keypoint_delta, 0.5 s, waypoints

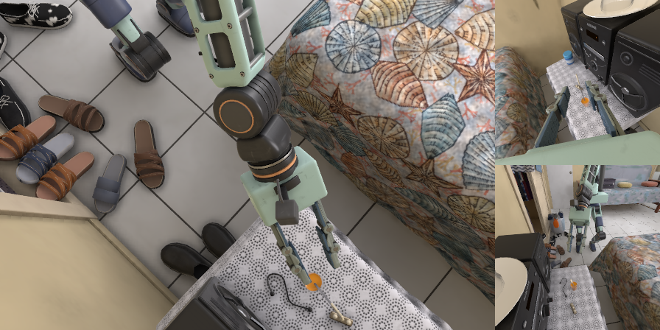R 107 618 -46, 38 59 -71, -88 0 -47, 39. Camera 865, 0 99 17, 100 0 0

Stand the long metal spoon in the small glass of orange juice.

R500498502500502501500502501
